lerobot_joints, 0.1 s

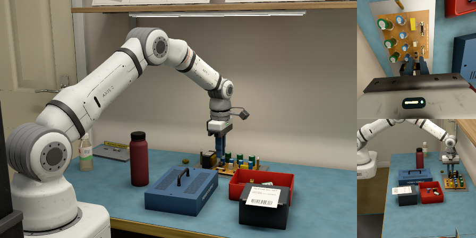R joints 20 54 68 0 58 -104, 703 -229 67, 1 0 -100, -100 9 -1, 15. Torso joints 479. Base. Camera -681 -627 546, 90 36 -24, 37 -93 -2
{"j1.pos": 19.5, "j2.pos": 54.1, "j3.pos": 67.7, "j4.pos": -0.1, "j5.pos": 57.6, "j6.pos": -104.1, "grip.pos": 13, "t1.pos": 479.4, "forward.pos": 0.0, "left.pos": 0.0, "turn_left.pos": 0.0}

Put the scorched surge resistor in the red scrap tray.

{"j1.pos": 19.6, "j2.pos": 54.3, "j3.pos": 67.7, "j4.pos": -0.1, "j5.pos": 57.4, "j6.pos": -104.1, "grip.pos": 13, "t1.pos": 479.4, "forward.pos": 0.0, "left.pos": 0.0, "turn_left.pos": 0.0}
